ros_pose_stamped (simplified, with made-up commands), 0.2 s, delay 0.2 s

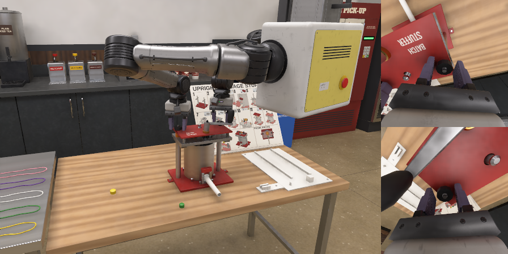R 325 85 248, -9 9 -99, 72 70 0, 43. L 376 269 247, 0 1 -100, 72 70 1, 42. Base. Camera -561 890 631, 76 -56 -33, -59 -81 1
right_pose: {position: {x: 0.3251, y: 0.0847, z: 0.2478}, orientation: {x: -0.389, y: -0.919, z: -0.024, w: 0.062}}
right_gripper: {position: 0.0428}
left_pose: {position: {x: 0.3762, y: 0.2692, z: 0.2465}, orientation: {x: -0.390, y: -0.921, z: -0.003, w: 0.000}}
left_gripper: {position: 0.0425}
base: {forward: 0.0000, left: 0.0000, turn_left: 0.000}

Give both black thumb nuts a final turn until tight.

right_pose: {position: {x: 0.3252, y: 0.0848, z: 0.2481}, orientation: {x: -0.389, y: -0.919, z: -0.024, w: 0.062}}
right_gripper: {position: 0.0014}
left_pose: {position: {x: 0.3761, y: 0.2691, z: 0.2468}, orientation: {x: -0.390, y: -0.921, z: -0.003, w: 0.000}}
left_gripper: {position: 0.0036}
base: {forward: 0.0001, left: 0.0002, turn_left: 0.000}
